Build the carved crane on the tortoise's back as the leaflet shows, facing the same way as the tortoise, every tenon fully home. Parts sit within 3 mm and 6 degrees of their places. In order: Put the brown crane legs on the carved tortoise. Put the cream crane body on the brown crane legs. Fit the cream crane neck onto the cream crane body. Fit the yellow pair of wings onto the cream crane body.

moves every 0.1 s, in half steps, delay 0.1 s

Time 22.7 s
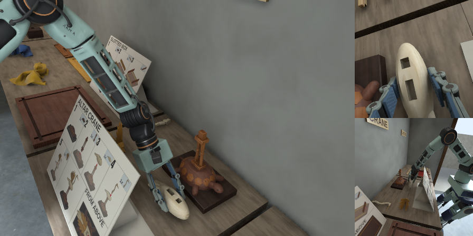C533 R510659385541586468422515439052e433526396

R509404523496504507500
R510398529496506507500
R512392533496504505500
R513394534497504503500e484468476
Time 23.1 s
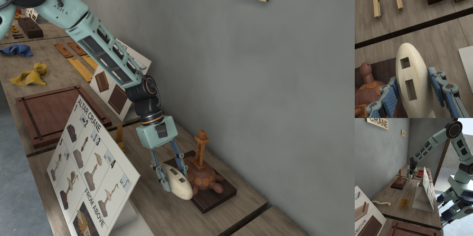C533 R512640390536586465420510441052e432515387

R515394538500504500500e480474483
R520398542501502496500
R526408547502500494500
R532416555504500493500
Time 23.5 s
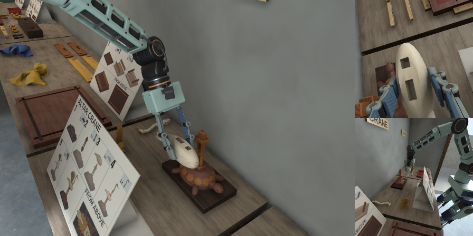C533 R515617398536586464419510442052e428509382

R541436560
R546450567501502496500
R552468569
R555480569501500498500
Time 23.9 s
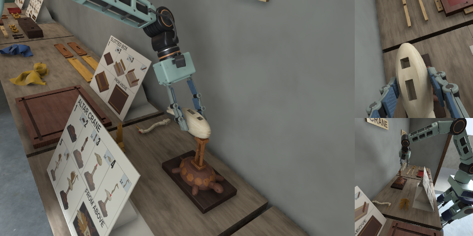C533 R522603409538586465419513443052e431513384

R553492562
R546502551
R525510529
R508514506
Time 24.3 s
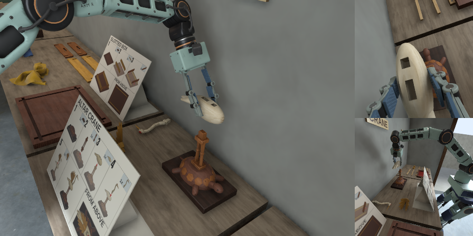C533 R535600424538586465418513444052e441529392

R499510494
R498506493
R498504496
hold
